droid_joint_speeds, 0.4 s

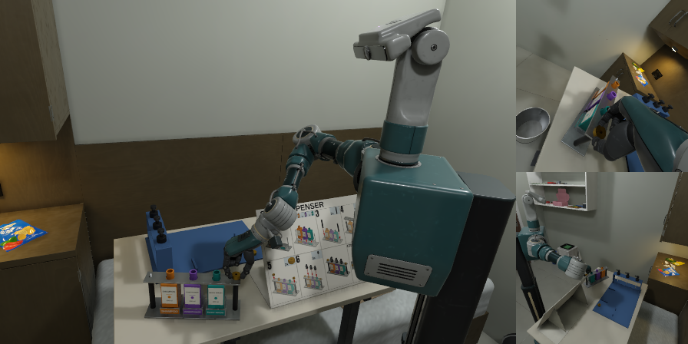R joints 84 54 -122 136 16 -60 88, 401 -86 134, 5 2 -100, 93 35 5, 10, tips 15 29 124, 16 63 125, 7 44 69, -10 40 61, -21 40 55. Torso joints 804. Base. Camera 137 634 741, 27 -90 -36, -95 -30 5

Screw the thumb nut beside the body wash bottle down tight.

[-0.25, -0.32, 0.24, 0.01, 0.10, -0.91, 0.75, 1.00, -0.001, -0.024, 0.009, -0.005, 0.023, 0.007, 0.000, 0.000, -0.009, 0.000, 0.002, -0.008, -0.002, 0.001, -0.007, 0.003, 0.000, 0.000, 0.000]
